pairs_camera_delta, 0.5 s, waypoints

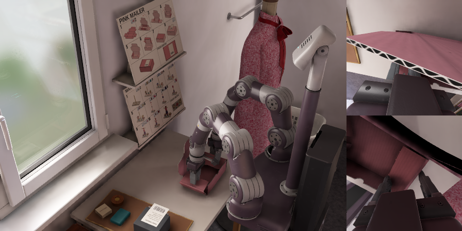R 213 220 2090, -10 89 45, -17 -46 87, 70. L 104 306 1928, -3 86 51, 52 -42 74, 25. Base. Camera 2151, 0 -83 -55

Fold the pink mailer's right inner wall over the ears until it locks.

R: position x=+7 y=-10 z=+4 rotation rx=+17.5 ry=-11.0 rz=-8.6 grip=-1 | L: position x=+0 y=+8 z=+4 rotation rx=-0.8 ry=-0.3 rz=+0.1 grip=+1 | base forward=+0 left=+0 turn_left=+0.0
